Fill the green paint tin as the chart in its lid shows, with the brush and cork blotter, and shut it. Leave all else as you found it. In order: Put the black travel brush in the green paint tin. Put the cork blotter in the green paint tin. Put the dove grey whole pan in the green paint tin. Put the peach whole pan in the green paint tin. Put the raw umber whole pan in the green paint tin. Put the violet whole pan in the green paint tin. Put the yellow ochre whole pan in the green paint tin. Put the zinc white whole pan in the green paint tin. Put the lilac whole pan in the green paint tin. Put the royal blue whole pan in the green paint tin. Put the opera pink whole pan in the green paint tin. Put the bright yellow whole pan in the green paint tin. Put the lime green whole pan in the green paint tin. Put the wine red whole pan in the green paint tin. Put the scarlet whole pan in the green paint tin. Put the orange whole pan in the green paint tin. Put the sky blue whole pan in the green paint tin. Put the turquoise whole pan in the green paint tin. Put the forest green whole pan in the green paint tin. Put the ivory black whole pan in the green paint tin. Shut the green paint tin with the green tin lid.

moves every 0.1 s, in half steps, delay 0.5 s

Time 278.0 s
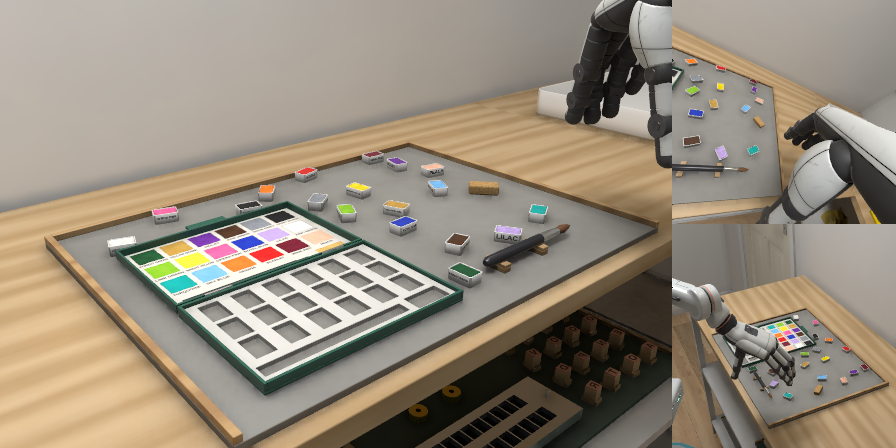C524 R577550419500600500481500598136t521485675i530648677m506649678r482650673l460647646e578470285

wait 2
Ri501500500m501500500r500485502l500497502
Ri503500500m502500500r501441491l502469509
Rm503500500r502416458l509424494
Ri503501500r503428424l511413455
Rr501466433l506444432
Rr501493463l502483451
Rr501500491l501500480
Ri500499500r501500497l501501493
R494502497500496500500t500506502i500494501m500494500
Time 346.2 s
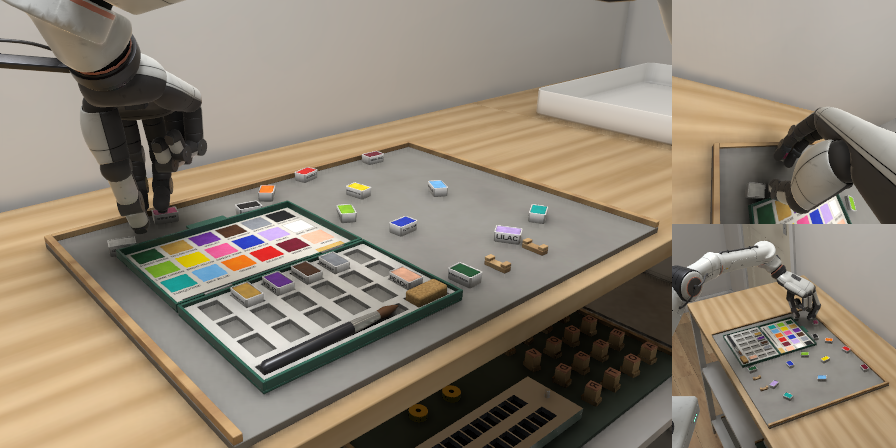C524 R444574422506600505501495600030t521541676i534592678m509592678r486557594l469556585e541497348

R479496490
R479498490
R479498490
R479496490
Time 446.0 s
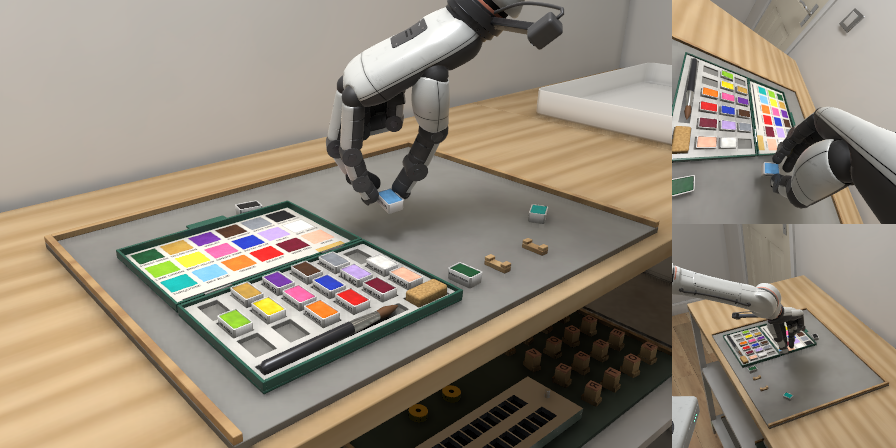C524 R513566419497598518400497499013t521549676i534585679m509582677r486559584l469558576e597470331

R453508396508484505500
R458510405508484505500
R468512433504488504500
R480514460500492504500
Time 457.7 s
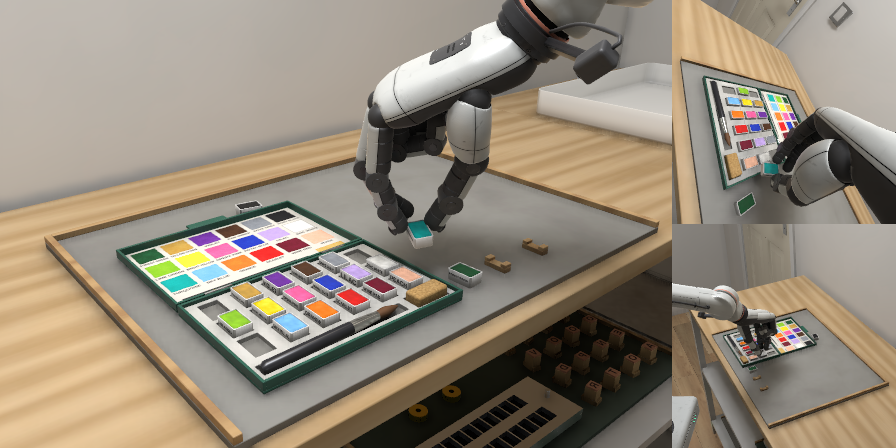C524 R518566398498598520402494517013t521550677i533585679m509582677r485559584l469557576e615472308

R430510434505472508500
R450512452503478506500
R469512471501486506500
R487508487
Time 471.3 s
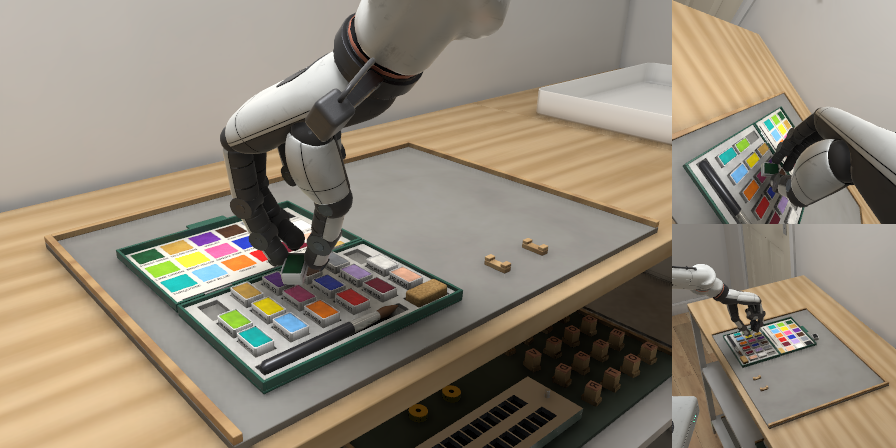C524 R490566382507597524415493553013t522549676i534584679m509584677r486559584l469558576e609470322

R484502499500476504500
R486500499500478502500
R486500499500478502500
R484502499500478502500
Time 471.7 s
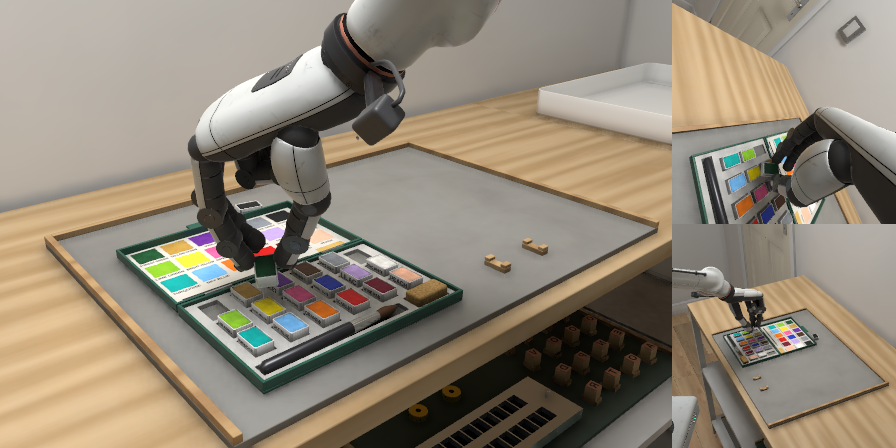C524 R483566381499596527404491525013t522549676i534584679m509584677r486559584l469558576e607470322

R486502499502478502500
R484502499502476502500
R482504500502474502500
R482506500502472502500
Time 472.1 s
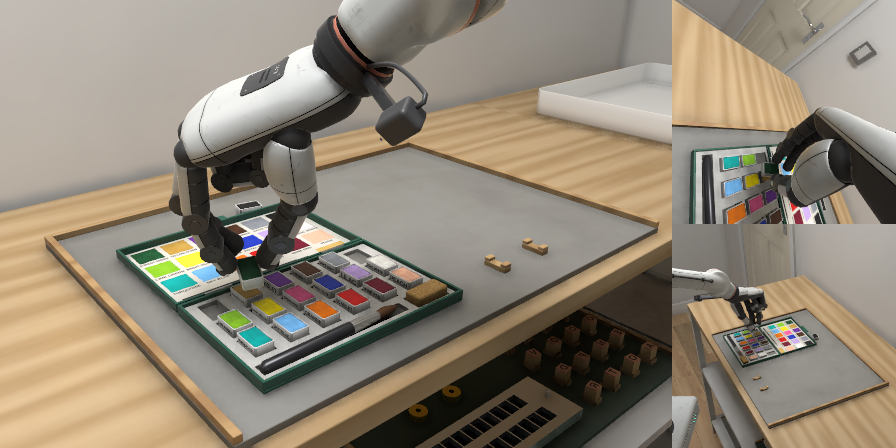C524 R479566381493596528401490507013t522549676i534584679m509584677r486559584l469558576e604469323

R482506498500472502500
R486506499500478504500
R492508501500486504500
R498504500500494502500
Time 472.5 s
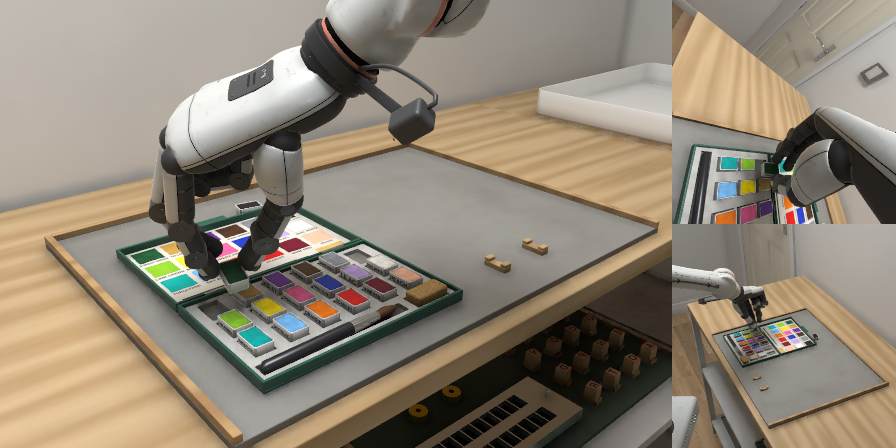C524 R474567381487595528401490489013t522549676i534584679m509584677r486559584l469558576e600469325

hold
hold
hold
hold
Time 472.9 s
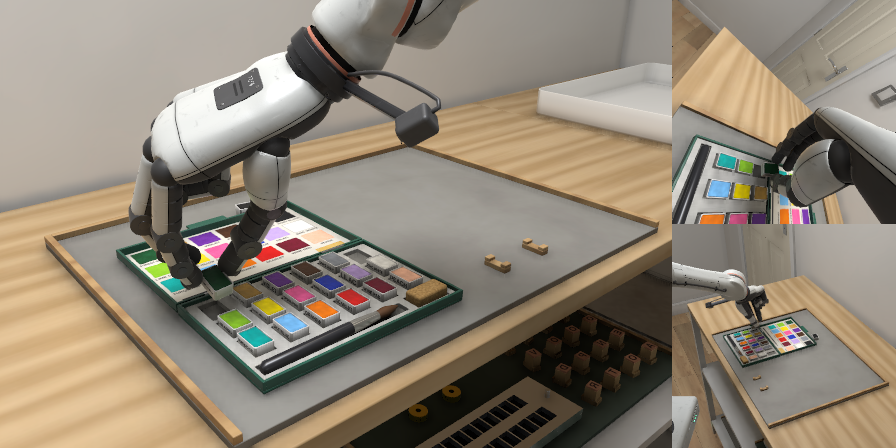C524 R470569381481595526405489472013t522549676i534584679m509584677r486559584l469558576e595470328

R504514496503504506500
R506526495505508512500
R508522495505506510500
R506508495
R503502494
Rt501504499i499496498
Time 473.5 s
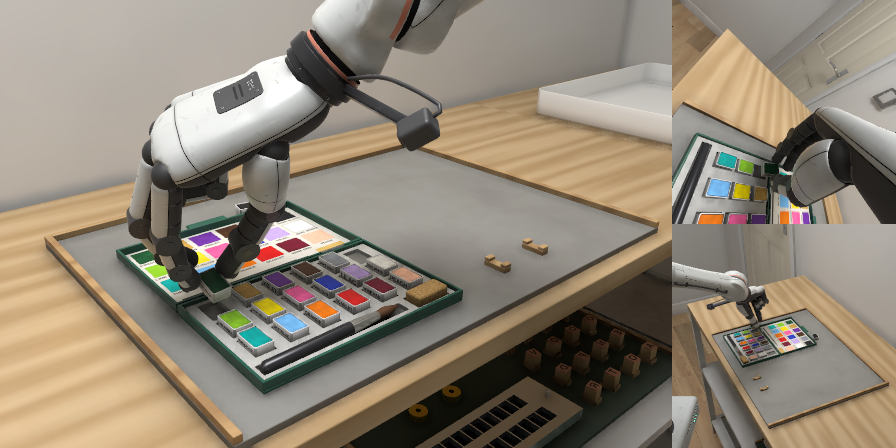C524 R470569381480594526405488471013t522549676i534584679m509584677r486559584l469558576e594470329

R502500498t500501500i500498500
Rt500499500i500501500
Rt500499500i500501500m500502500
R502500500t501498500i500502500m500503500
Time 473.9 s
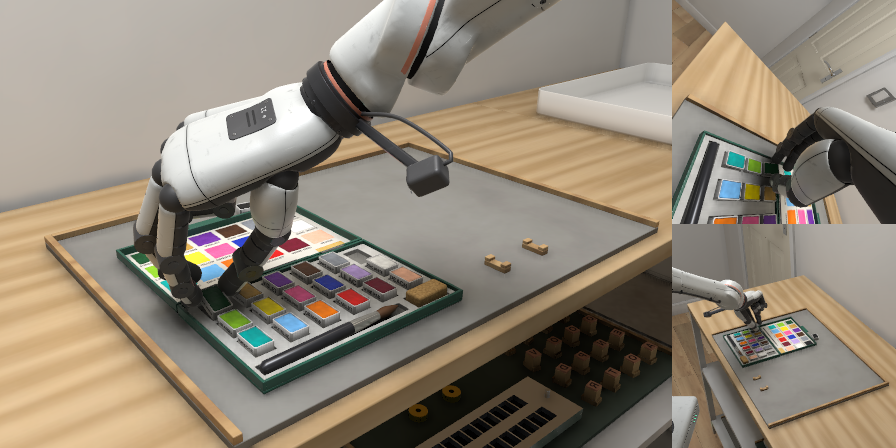C524 R470573380476592529405483474013t522549676i534584679m509584677r486559584l469558576e595470328

Rt501498500i500502500
Ri500502500m500501500
Rt501497500m500499500
R502498500
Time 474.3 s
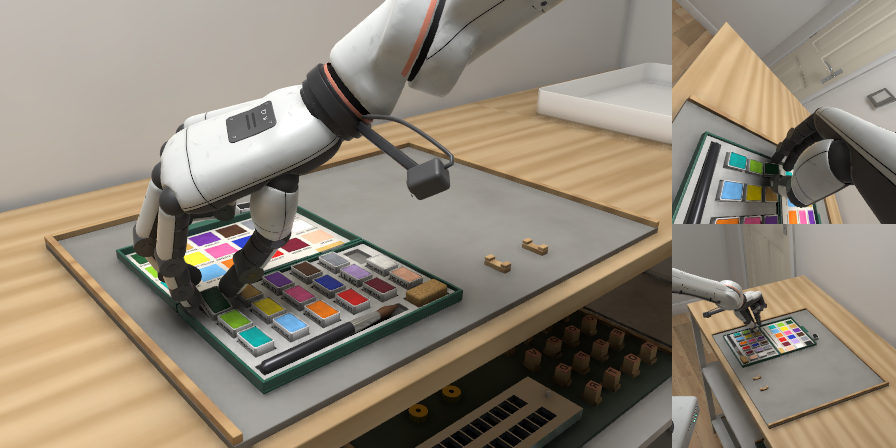C524 R470574379476592529405484473015t521548677i535585679m509584677r486559584l469558576e595470328

R502492500t501497500
R502486500t501497501
R502478500r500500501
R502474500t499500500i499501499m500501500r500499503l500498503
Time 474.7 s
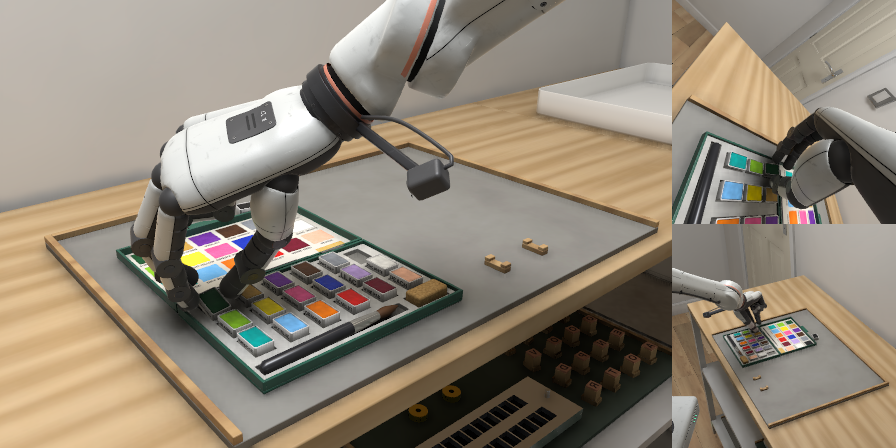C524 R470574379476593529405484473018t521548676i535587679m509587677r486559584l469558576e595470328

R502480500t499501500m500501501r499501505l500498505
Ri499500500m500502501r499501505l500498505
Rr499500504l501499505
Ri500499500r500500503l501500502
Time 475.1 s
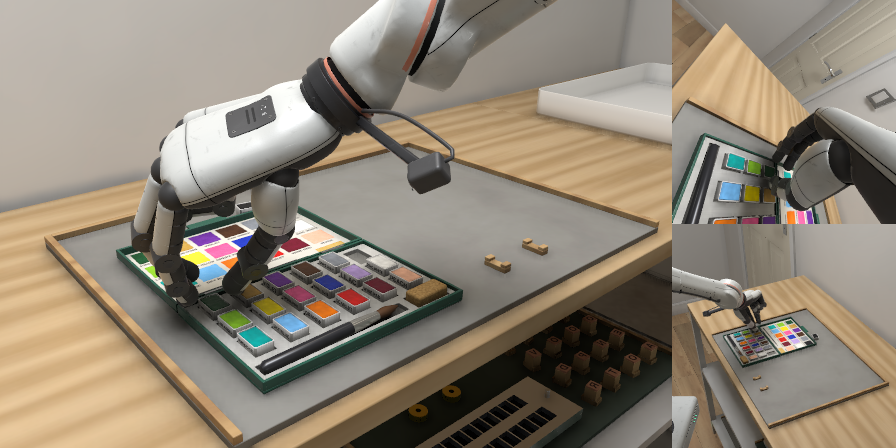C524 R471572379476592529405484473021t522544677i535588679m509586677r486559584l469558576e596470328

R502498502t500498500i500502500m500503500r500499502l501500502
R501492506500504500500t500496500i500504500m500505500r500499502l501500502
R499484514498508498500
R498480528496516498500t500497500r500499501
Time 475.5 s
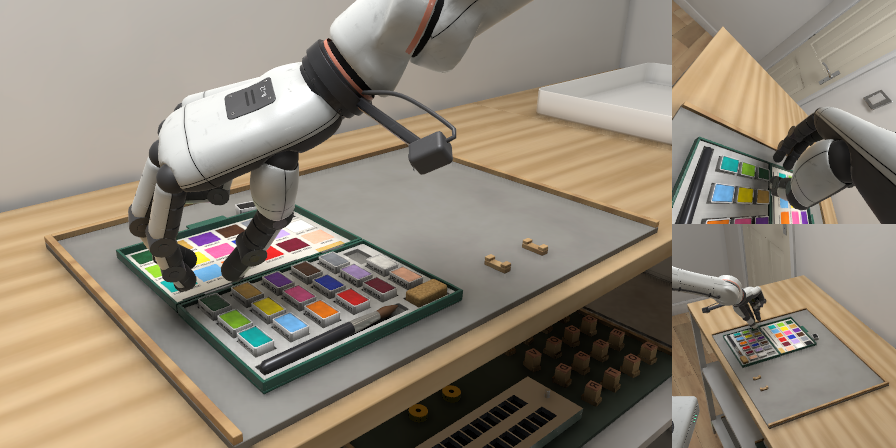C524 R471569379476593529405484473021t522545677i534588678m509587678r486560589l469556581e597470327

R498482544494524499500r500499501
R499486554492530499500
R499490560492532499500
R497492562492534499500
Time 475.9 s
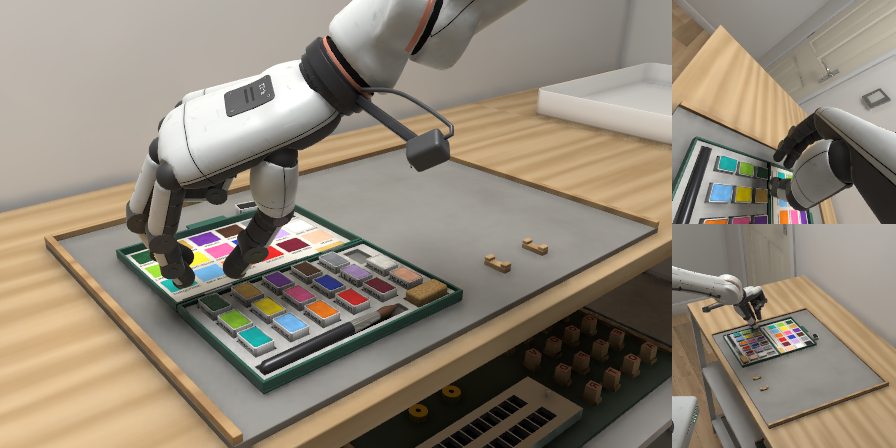C524 R470568380477593530404484475027t522543677i533591678m509591678r486559592l470555584e597470327

R497494560492534499500
R499494560492534501500
R499496562492534501500
R500496564492536501500
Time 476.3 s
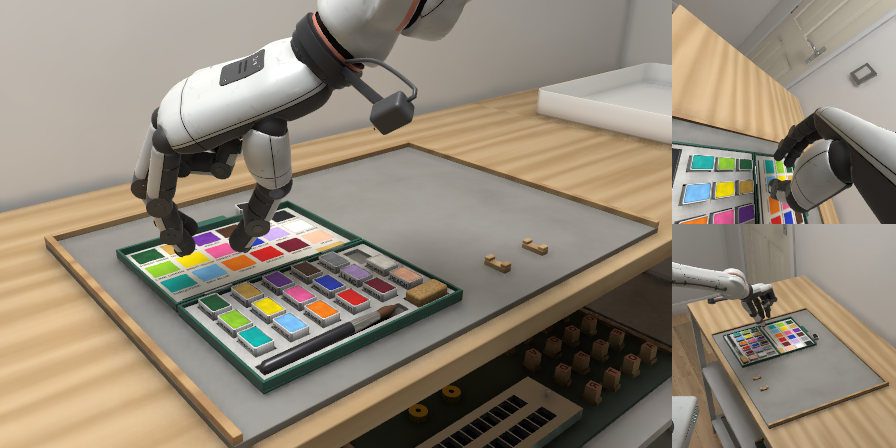C524 R470565390483595528401484494030t521541677i533592679m509592678r486558593l470555585e596470328

R500498566492536501500
R500500570492538503500
R501502576492542505500
R499504580492544505500
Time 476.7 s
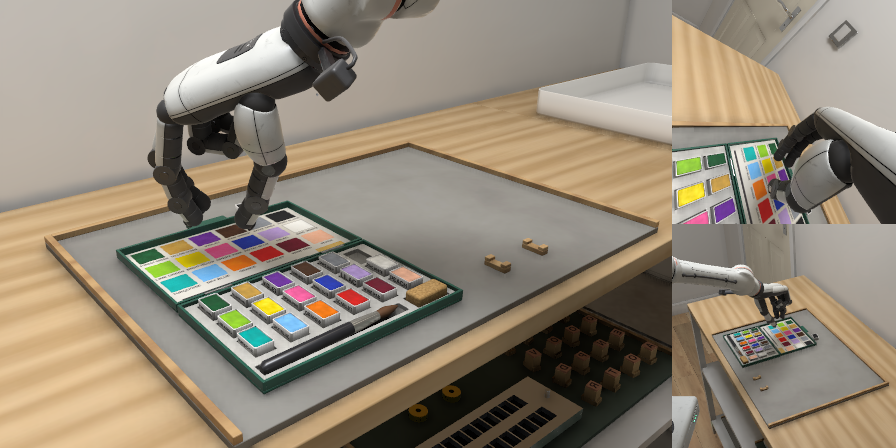C524 R470564403490597523403486520030t521541677i533592679m509592678r486558593l470555585e591470331

R500506586491548507500
R502512586491548507500
R503514582493544509500
R501516560497534506500
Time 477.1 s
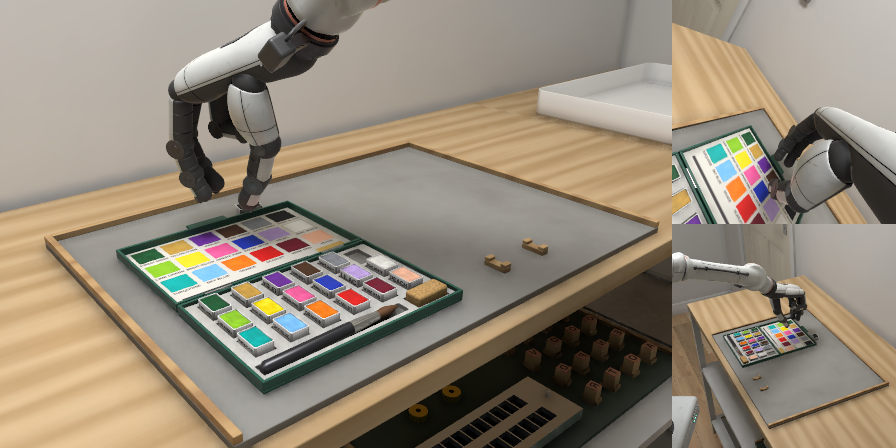C524 R470564416495598518411487544030t521541677i533592679m509592678r486558593l470555585e585472336

R501516538500522504500
R501510514
R502502502502502500500
hold
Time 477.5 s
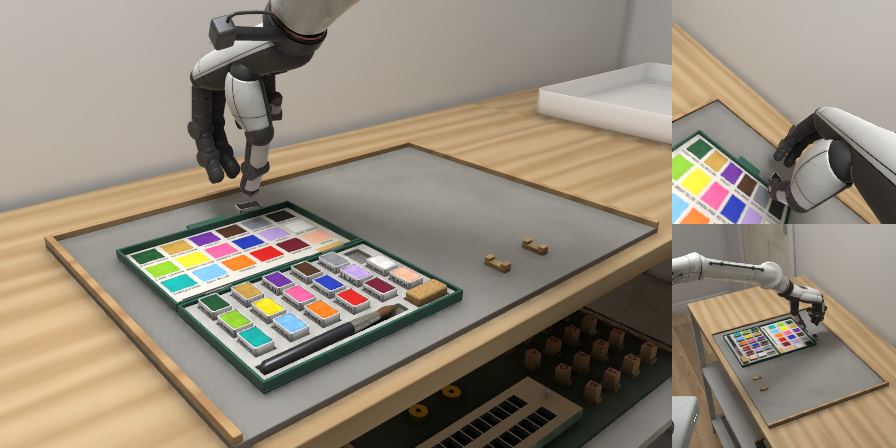C524 R470567435495599510435489575030t521541677i533592679m509592678r486558593l470555585e577475344

hold
hold
hold
hold
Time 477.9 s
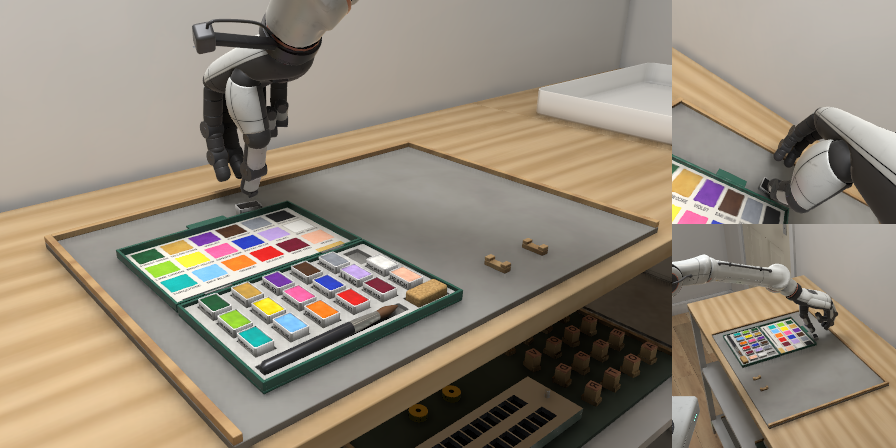C524 R470570443494599509446489583030t521541677i533592679m509592678r486558593l470555585e572478349

R504496498
hold
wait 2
R502508500
R502518500
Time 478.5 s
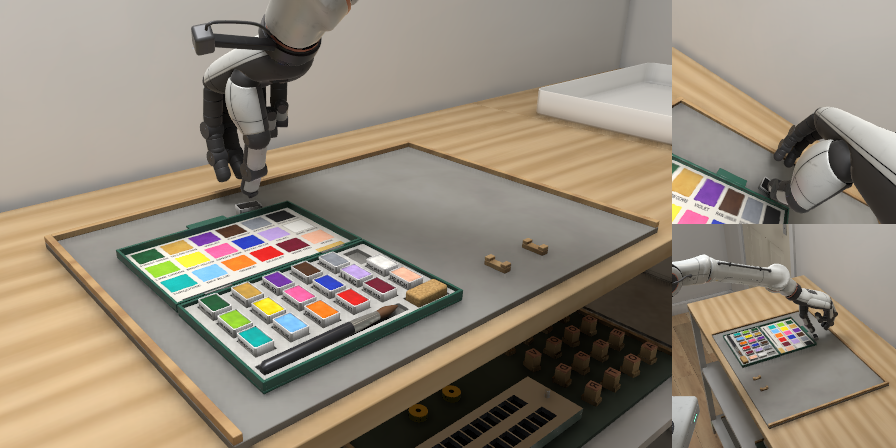C524 R470570442494599510446489583030t521541677i533592679m509592678r486558593l470555585e572478349

R502522498
R502514498
R500506500500500500500
R500500502
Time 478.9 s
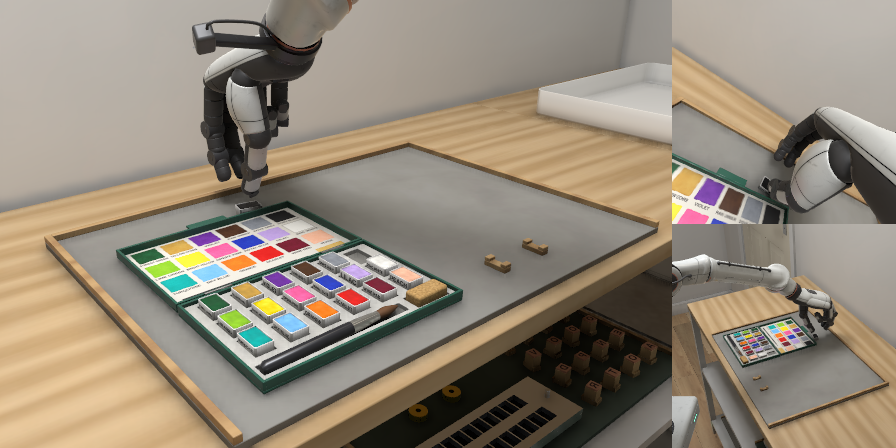C524 R470570442494599510446488583030t521541677i533592679m509592678r486558593l470555585e572478348

R497498508
R491498515
R489498517
R489498517
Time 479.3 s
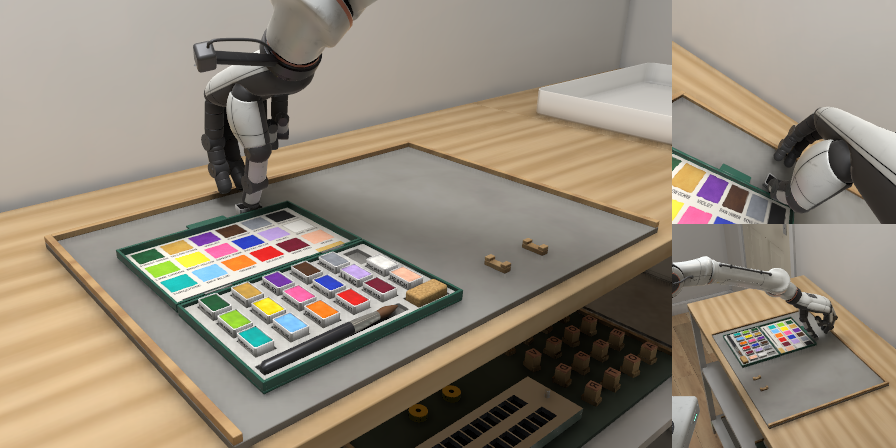C524 R470574442494599510446489584030t521541677i533592679m509592678r486558593l470555585e571479349

R489498517
R491498515
R495492510
R500486502500502500500t500501500
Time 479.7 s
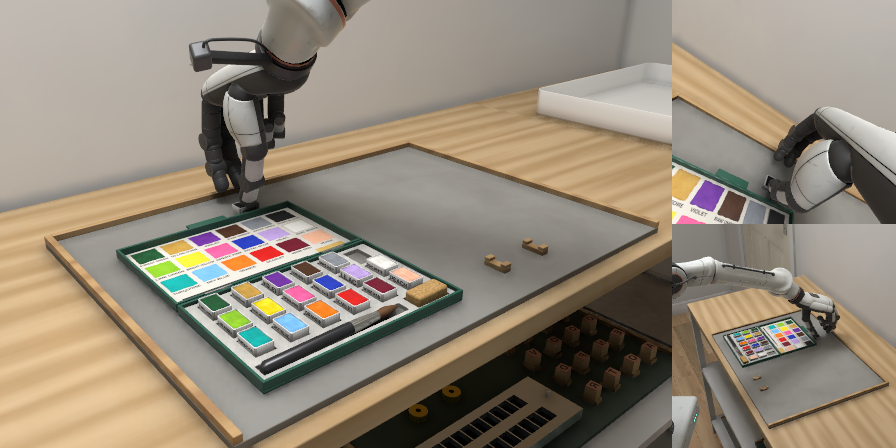C524 R469574444494599509446489584030t521540677i533592679m509592678r486558593l470555585e570480351

R506482497500510500500
R512484495498522498500
R518490494496536498500
R522494494494544497500
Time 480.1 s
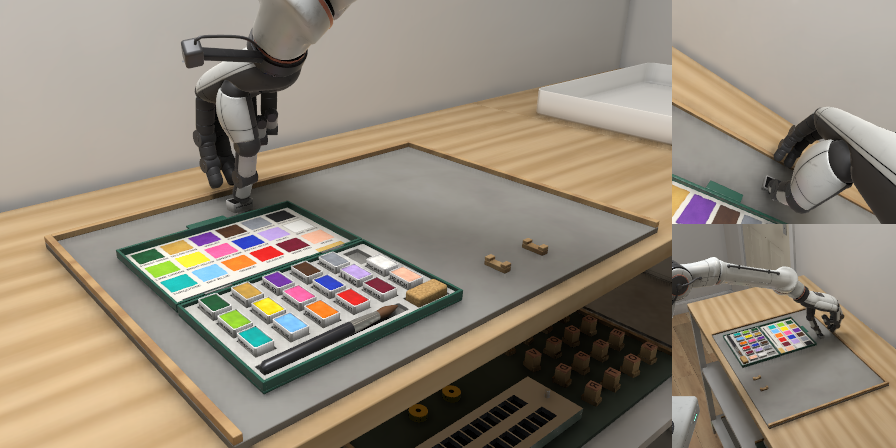C524 R466574448494599509446489584031t521540677i533592679m509592678r486558593l470555585e567482353

R522496494494544497500
R520496494494538497500
R516498497496528496500
R510498497498518498500
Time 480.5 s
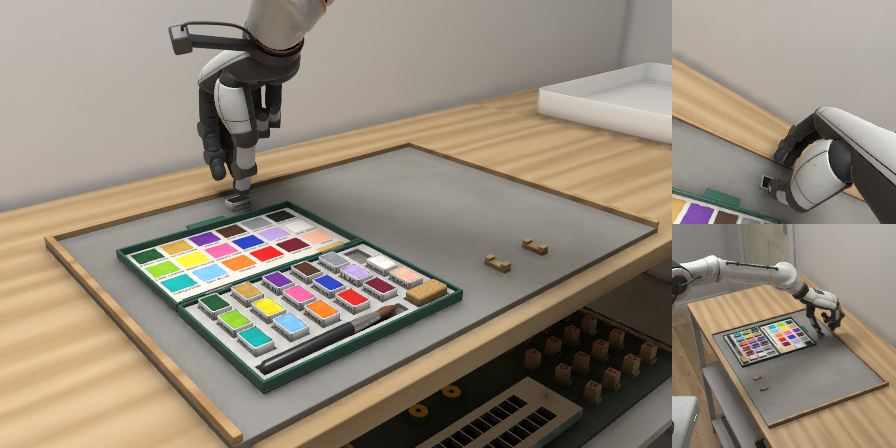C524 R467571448496600508456491589030t521541677i533592679m509592678r486558593l470555585e567482353

R506498497498508498500
R504498498
hold
R502498498500500500500
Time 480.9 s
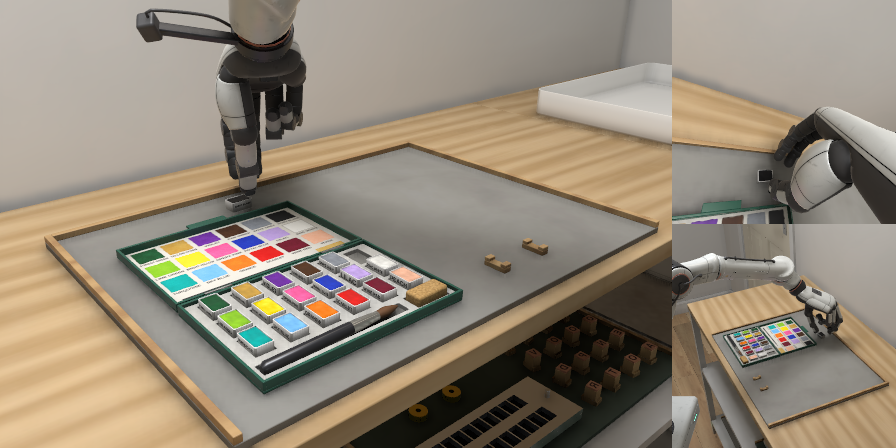C524 R472571447499600504485496599030t521541677i533592679m509592678r486558593l470555585e564483352

hold
R502496500500490500500
R500496500500480500500
R500502500500470502500
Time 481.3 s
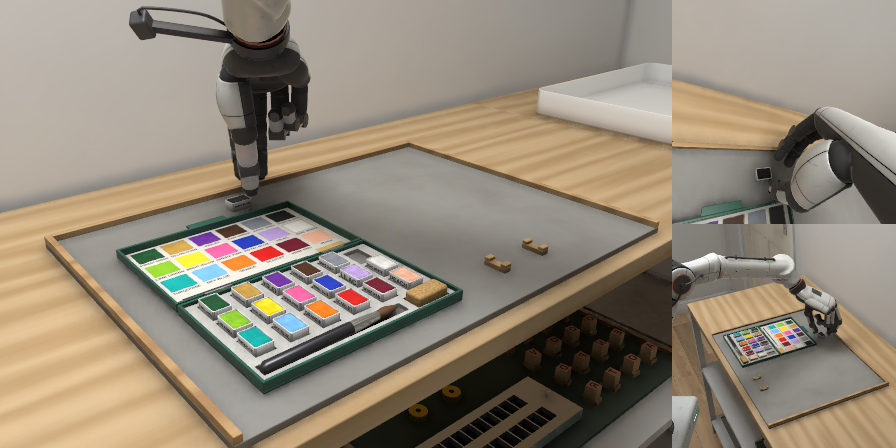C524 R472571447500600503490497599030t521541677i533592679m509592678r486558593l470555585e562484353

R500510500500466502500
R502518502500478502500
R502522500t500502500i500498500m500498500
R502522498t500505499i500497499r500500499l500500499
R502516498t500503500i500496500r500499500
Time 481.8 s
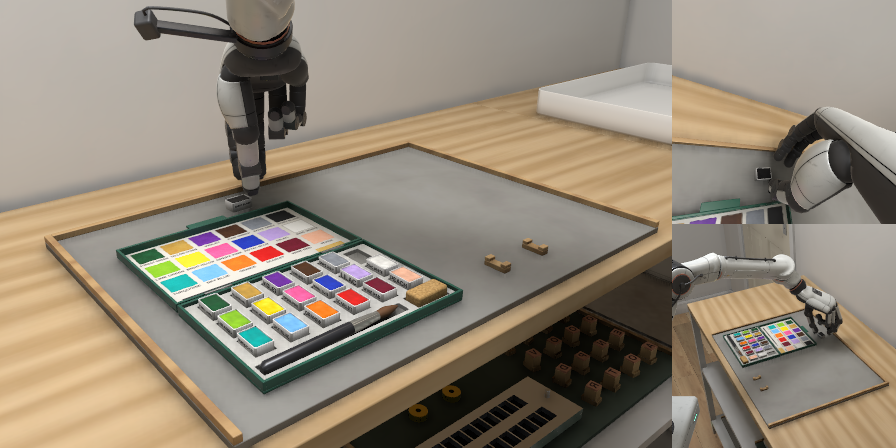C524 R472571447500600503483497599030t521541677i533592679m509592678r486558593l470555585e563483353

R502506500t500505500i500494500m500495500
Rr500500501
Rt500505500i500494500m500495500
Rt500505500m500495500l500500501
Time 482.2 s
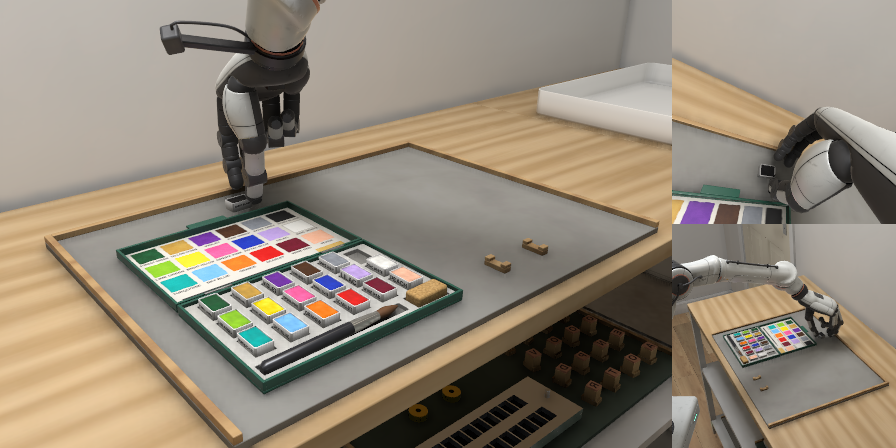C524 R472575447499600503467497594029t521541677i533592679m509592678r486558593l470555585e565482353

Rt500501500i500498500m500499500
Rt500504498i499497498m500499499r500500498l501500498
Rt500504498r500500496l501501496
Rt501507498i499495498m500498499r500500496
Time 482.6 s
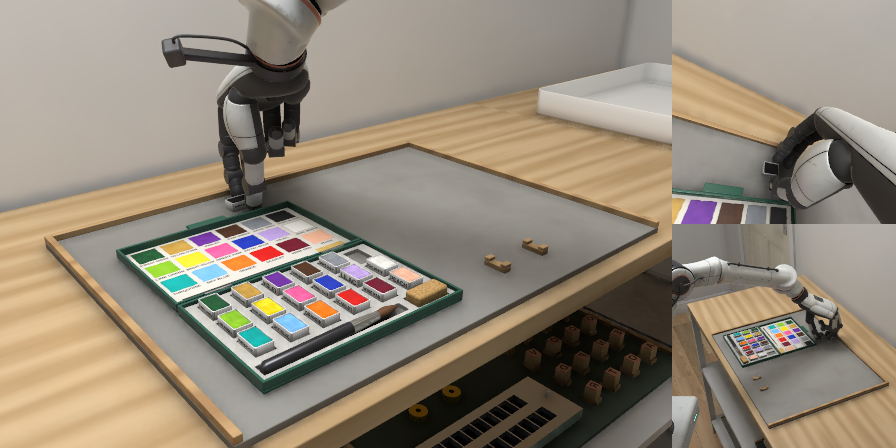C524 R472577447499600503467497594019t522546677i533585678m509587678r486557593l470555584e565483354

R502492498i500495499r500500496l501501496
R502486498r500500496l500501497
R502478498t501505499i499494499r500501496l500501497
R504472498500498500500r500501497l500501497
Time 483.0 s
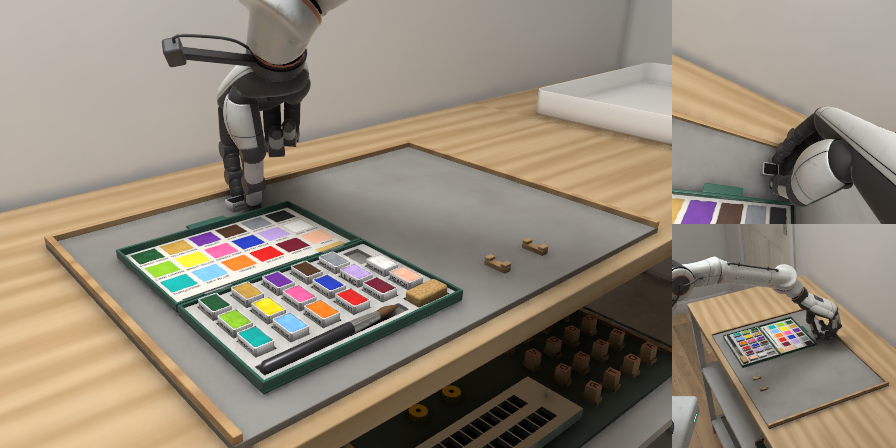C524 R472577447499600503467497595015t521547677i534584679m509584678r486557594l469555585e565483354

R511466487502486498500
R522464472504472496500r500502498
R535468459508458495500
R540476452510450495500
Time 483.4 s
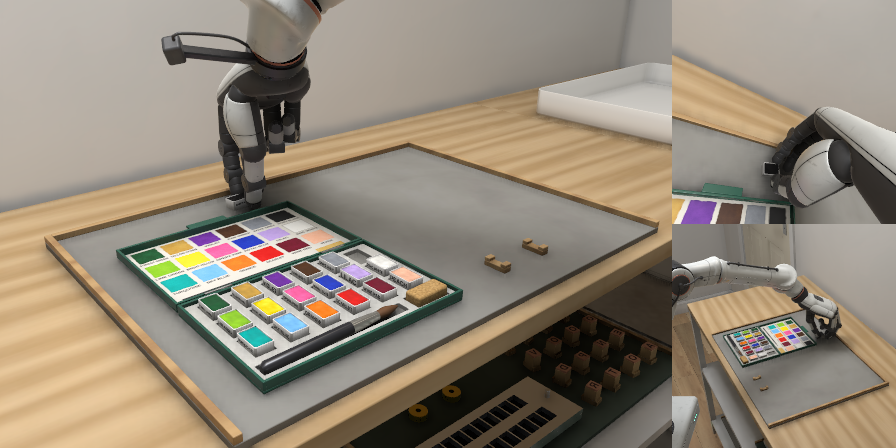C524 R472577447499600503468497595013t521549676i534584678m509583677r486557589l470557580e565483353

R540484452510450495500
R536490457508456497500
R533494463506460497500
R529494467504464498500
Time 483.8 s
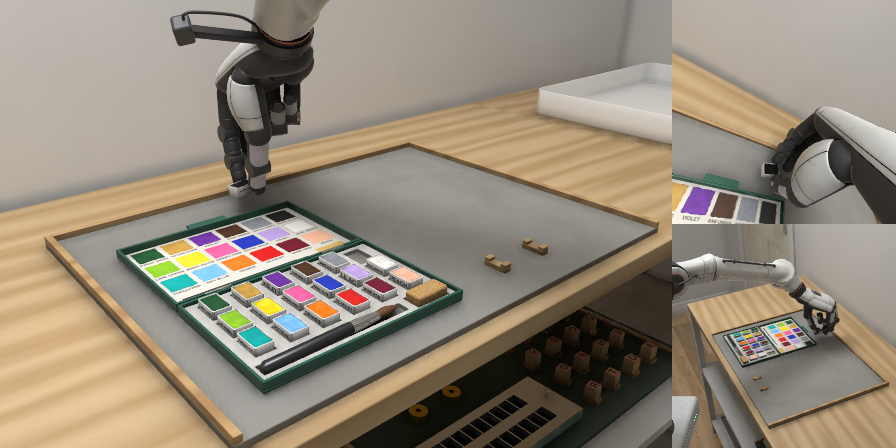C524 R474570444500600504457496590013t521549676i534584679m509582677r486558585l469558577e570479350

R527496469504468500500
R526496472504470500500
R524498472504472500500
R524498474504474500500
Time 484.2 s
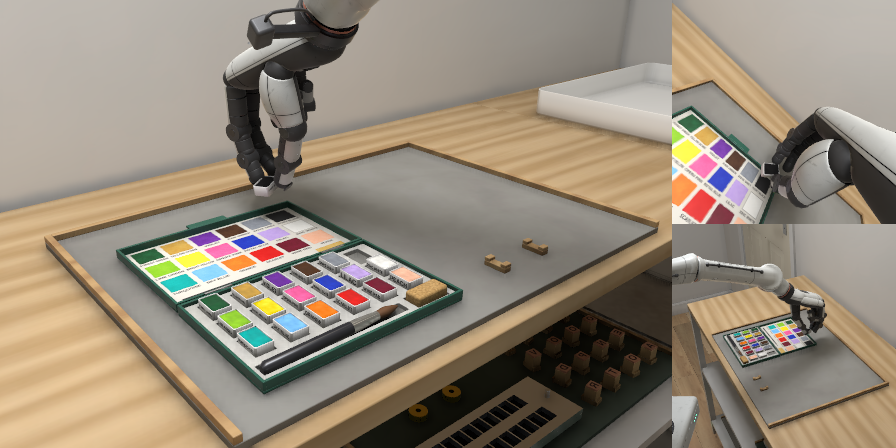C524 R481566435501599513428492569013t521549676i534584679m509582677r486560584l469558576e582473342

R526498474502474502500t503505499
R524498474502472502500
R526500474504470502500
R526500472504470502500
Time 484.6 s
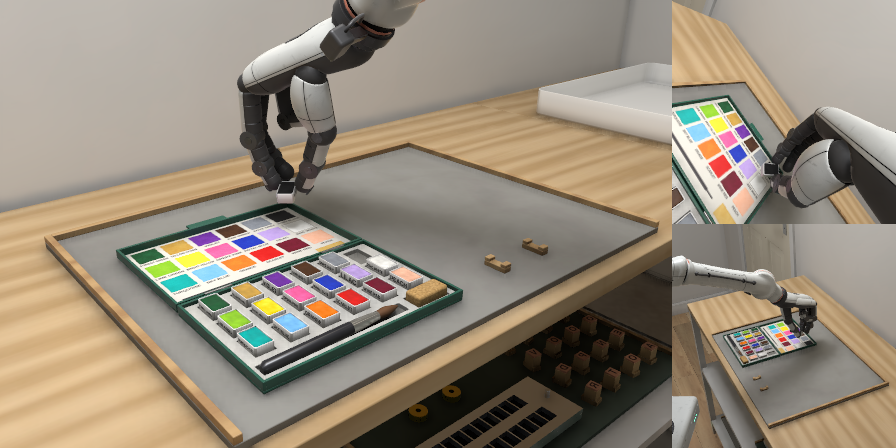C524 R487566429499598518413490549013t521549676i534584679m509582677r486560584l469558576e589471337

R529502469504468502500
R529502469504466502500
R533504467504464504500
R535504463506460503500
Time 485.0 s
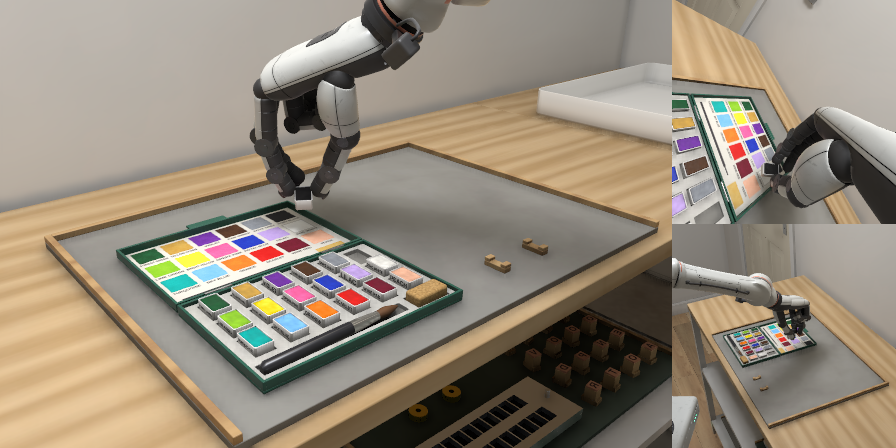C524 R491565423495598521405488530013t522548677i534584679m509582677r486560584l469558576e594470333

R533508463504460504500
R531512467502464504500
R526514476502472504500
R517514484500482502500
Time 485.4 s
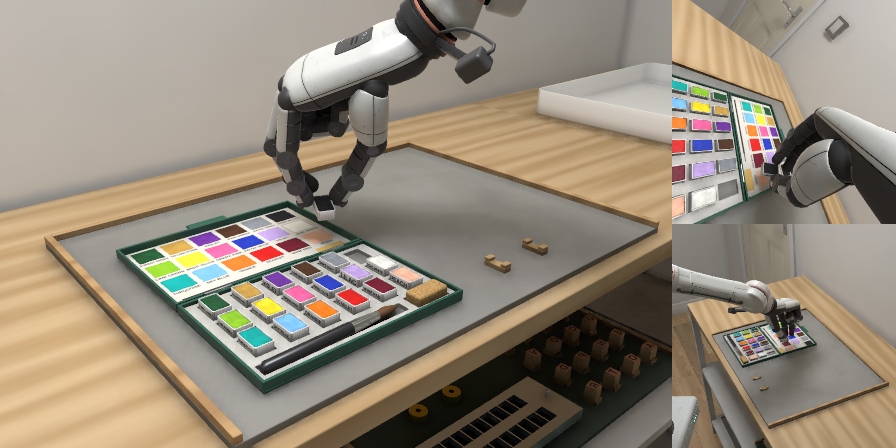C524 R497566417488596524401486506013t522548677i534584679m509582677r486560584l469558576e597470329

R507510493
hold
R502500498
hold
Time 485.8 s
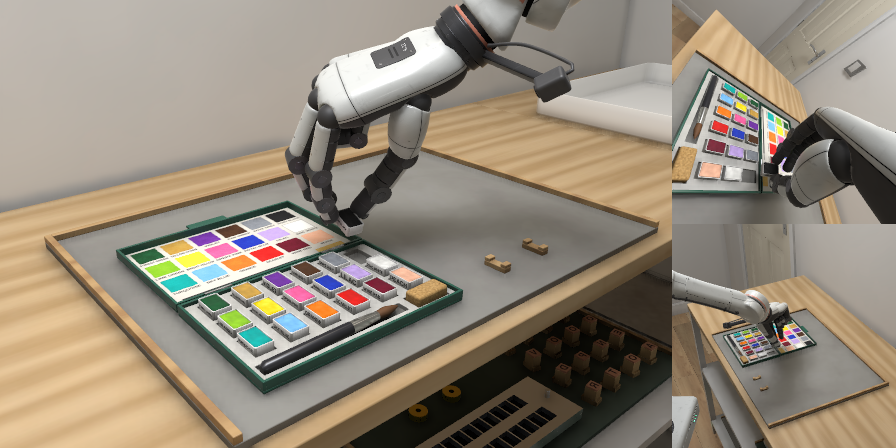C524 R503567410478594525404483477013t522548677i534584679m509582677r486560584l469558576e600469327

R502500500498500498500
R500502502492498497500
R500508504486498497500
R500516504
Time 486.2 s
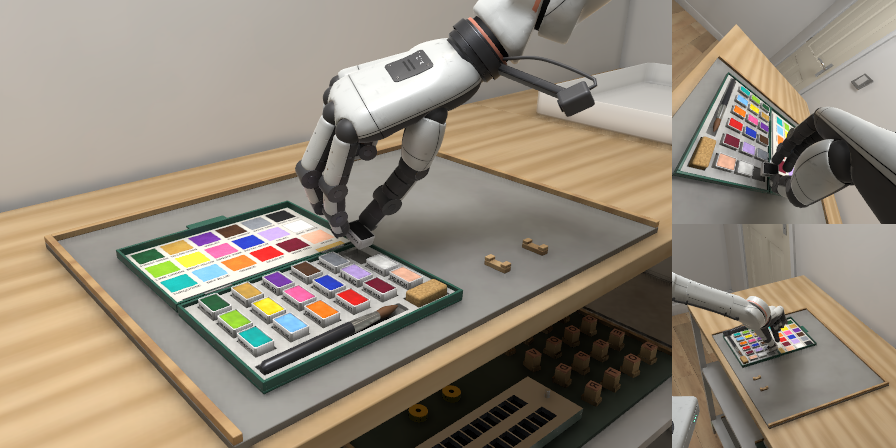C524 R504569408475594523407482469013t522548677i534584679m509582677r486560584l469558576e599469328

R502522502
R504516500500500500500
R506506499
R506502497
